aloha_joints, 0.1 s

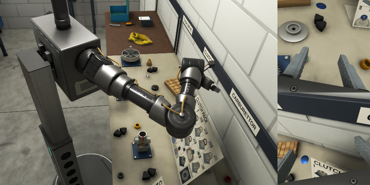R joints 53 75 -36 123 -70 -31 -57, 554 -460 388, 76 -1 -64, -1 -100 0, 110. L joints 24 20 -93 117 39 -53 -163, 372 -54 122, 61 -58 -54, -69 -72 0, 56. Torso joints 928. Base. Camera -280 -963 1105, 47 59 -65, 80 -60 3
[0.419, 0.355, -1.628, 2.046, 0.682, -0.924, -2.846, 0.51, 0.917, 1.302, -0.624, 2.142, -1.223, -0.538, -0.993, 1.00, 0.928, 0.000, 0.000, 0.000]

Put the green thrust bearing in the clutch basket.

[0.439, 0.347, -1.646, 2.039, 0.662, -0.944, -2.792, 0.51, 0.914, 1.302, -0.624, 2.141, -1.219, -0.539, -0.995, 1.00, 0.929, 0.000, 0.000, 0.000]
